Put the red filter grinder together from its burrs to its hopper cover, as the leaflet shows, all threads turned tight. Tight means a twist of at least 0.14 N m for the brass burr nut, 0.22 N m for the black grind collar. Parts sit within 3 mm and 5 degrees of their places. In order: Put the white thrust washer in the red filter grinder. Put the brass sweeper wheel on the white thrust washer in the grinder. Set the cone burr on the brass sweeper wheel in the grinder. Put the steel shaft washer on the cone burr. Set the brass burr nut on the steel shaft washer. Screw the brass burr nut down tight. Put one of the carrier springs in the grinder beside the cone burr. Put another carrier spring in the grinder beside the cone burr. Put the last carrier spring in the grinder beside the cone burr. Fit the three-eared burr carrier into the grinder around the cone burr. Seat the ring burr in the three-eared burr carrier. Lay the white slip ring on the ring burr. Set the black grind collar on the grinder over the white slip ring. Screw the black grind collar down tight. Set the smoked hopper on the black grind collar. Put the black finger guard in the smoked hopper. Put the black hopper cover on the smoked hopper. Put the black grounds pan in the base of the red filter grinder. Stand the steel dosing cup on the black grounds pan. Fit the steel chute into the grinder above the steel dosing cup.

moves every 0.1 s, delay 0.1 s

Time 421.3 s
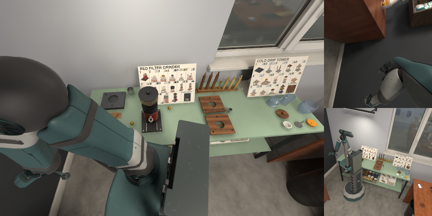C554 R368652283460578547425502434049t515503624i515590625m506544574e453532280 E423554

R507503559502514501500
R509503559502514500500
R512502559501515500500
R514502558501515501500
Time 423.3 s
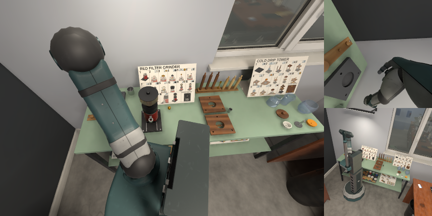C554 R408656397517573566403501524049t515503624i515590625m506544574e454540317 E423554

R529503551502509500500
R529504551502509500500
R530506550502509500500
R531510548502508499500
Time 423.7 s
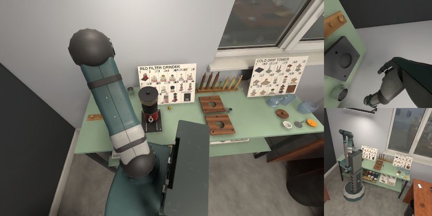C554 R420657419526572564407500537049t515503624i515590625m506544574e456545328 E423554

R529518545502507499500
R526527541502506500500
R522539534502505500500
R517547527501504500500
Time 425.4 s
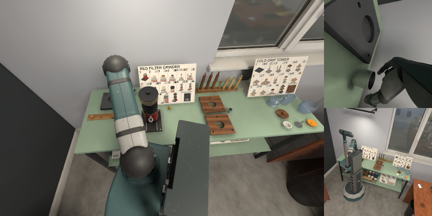C554 R434696443535570563412500548045t515506624i515587625m506544574e455581357 E423554

R498515499t500499500
R499509499
hold
hold
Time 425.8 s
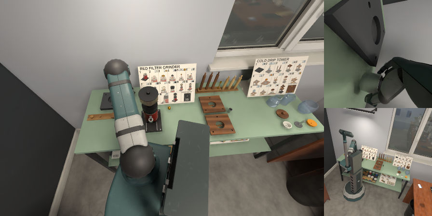C554 R433703442534570563412500548043t515507624i515586625m506544574e454586358 E423554

R500500500t500505500i500494500
hold
Ri500494500
Rt500504500i500495500
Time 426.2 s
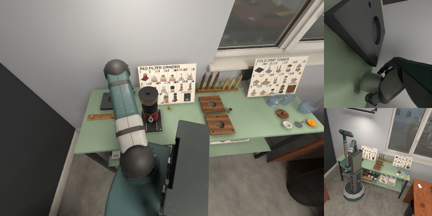C554 R432703442534570563412500548039t515510624i515583625m506544574e454586358 E423554

Rt500504500i500495500
Ri500499500
Rt500499500i500501500
Rt500504500i500494500
Rt500511499i501488499m500500497
Rt501516498i502483498
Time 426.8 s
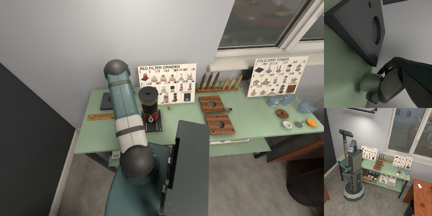C554 R432703442534570563412500548034t515513624i515579625m506544574e454586358 E423554

Rm500500497
Rt501517497i502484497m500500497
Rt501517498m500500497
Rm500500497
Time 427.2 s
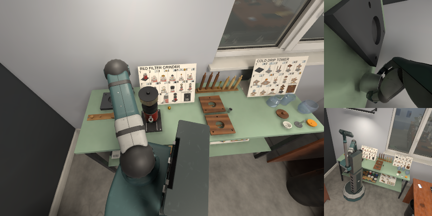C554 R432703442534570563412500548031t515514624i516577625m507544570e454586358 E423554

Ri501484497m500500497
R500498500
R500487499m500500497
R498474497500499500500
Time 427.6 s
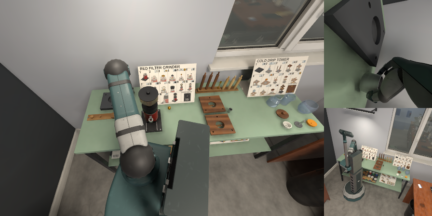C554 R432703442534570563412500548031t515514624i515577625m507544567e454586358 E423554

R490465489500498500500m500500497
R483463479500496500500
R476467470500494500500
R472474465499493500500m500501499
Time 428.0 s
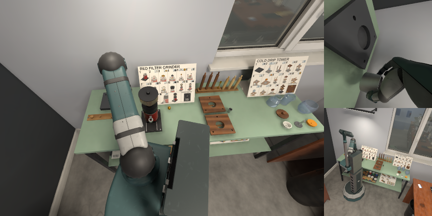C554 R428690437532570564411500545031t515514624i515577625m507544564e453574352 E423554

R469480462499492500500
R468484461500492500500
R467487460500491500500
R466490459499491500500
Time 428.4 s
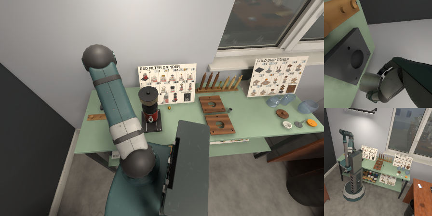C554 R415680421525570567406500534032t515514624i515577625m507545563e448562343 E423554

R466492459499491500500
R465493458499490500500
R465494458500490500500
R465494458500490501500
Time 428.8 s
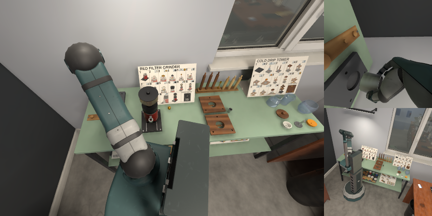C554 R401677404515570569402501521032t515514624i515577625m507545563e443557334 E423554

R465495458499490501500
R465497458499489500500
R465499458499489500500
R466500458499489500500
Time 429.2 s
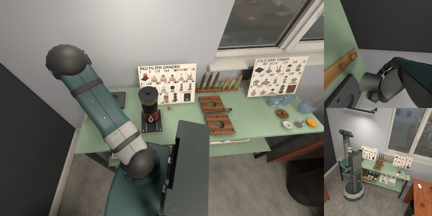C554 R386675386504571571400500505032t515514624i515577625m507545563e437553325 E423554

R466503459500489500500
R468508462500490500500
R476513471499493500500
R485516482499496500500
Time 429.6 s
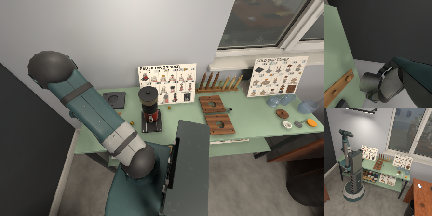C554 R372676369493571570401500490032t515514624i515577625m507545563e430554319 E423554

R493511491500498501500
R498504496
R499499498500499500500
hold
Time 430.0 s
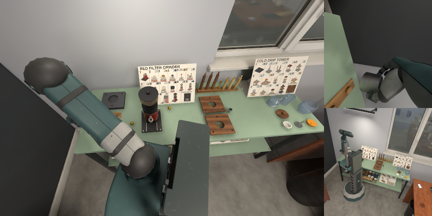C554 R368681365490571569401500486032t515514624i515577625m507545563e426558318 E423554

hold
R500500500
hold
B499500500
B493500500
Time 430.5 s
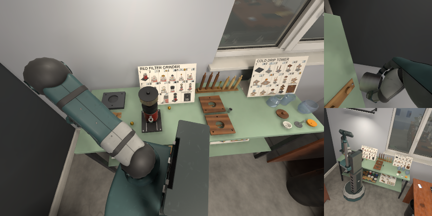C554 R367681364490571569401500485032t515514624i515577625m507545563e426557318 E423554

B484500500
B474500500
B466500499
B459500499
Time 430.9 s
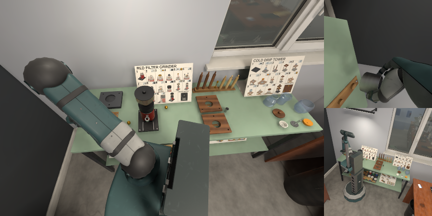C554 R368681364490571569401500485032t515514624i515577625m507545563e424557318 E423554

B452500499
B445500500
B440500500
B436500500
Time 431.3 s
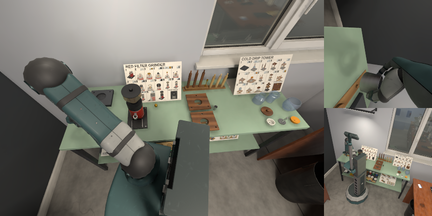C554 R368681364490571569401500485032t515514624i515577625m507545563e426557318 E423554

B433500499
B431500499
B430500499
B430500500
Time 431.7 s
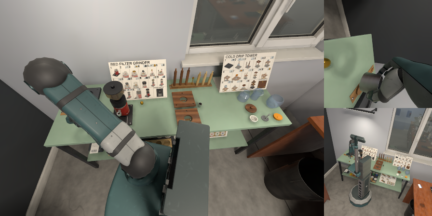C554 R367681364490571569401500485032t515514624i515577625m507545563e422557319 E423554

B432500500
R500500500500500500500 B434500500
B437500499
B442500499
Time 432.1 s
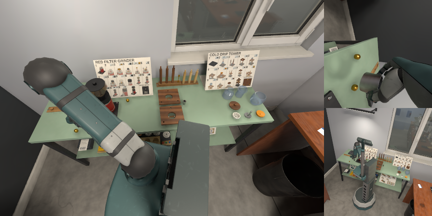C554 R367681364490571569401500485032t515514624i515577625m507545563e422557319 E423554

B448500500
B455500500
B462500500
B469500499
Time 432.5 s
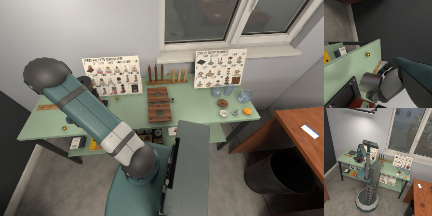C554 R367681364490571569401500485032t515514624i515577625m507545563e423557319 E423554

B478500500
B486500500
hold
hold
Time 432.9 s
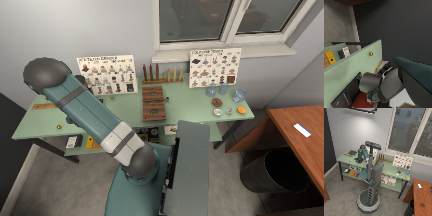C554 R367681364490571569401500485032t515514624i515577625m507545563e425557318 E423554

hold
hold
hold
R499509504
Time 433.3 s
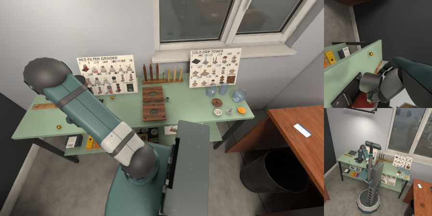C554 R367681364490571569401500485032t515514624i515577625m507545563e425558318 E423554

R496520509500501500500
R495528514500502500500
R495529516
R496523516501502500500
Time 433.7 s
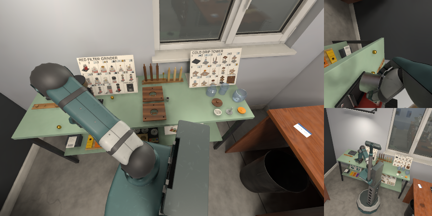C554 R366690369491571570401500487032t515514624i515577625m507545563e422564322 E423554

R498516514
R499509508
hold
hold
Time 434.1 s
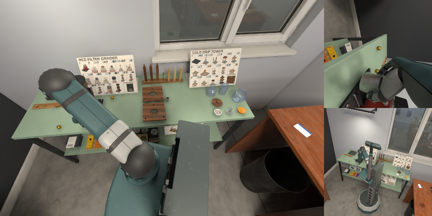C554 R365696374493571570401501489032t515514624i515577625m507545563e419572326 E423554

hold
R499501511500502501500
R498503522500504501500
R498504525500504500500
R498504522500503499500
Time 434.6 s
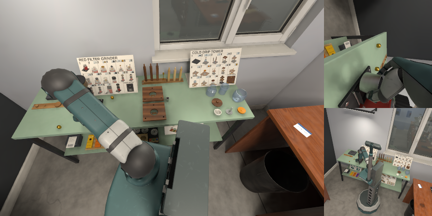C554 R365697379494571571400500492032t515514624i515577625m507545563e420574328 E423554

R499504516500502500500
R499505509t501513498i501488498
R499503504t500504500i500496500
R500501501500500500500t500499500i500501500
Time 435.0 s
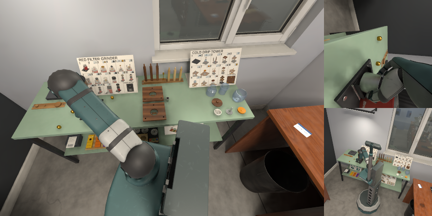C554 R364699386496571571400500495032t516514624i515577625m507545563e420577331 E423554

Rt500497500i500503500
Rt500495500i500505500
R500499500t500494500i500508500m500499505
Rt500496500i500506500m500499506
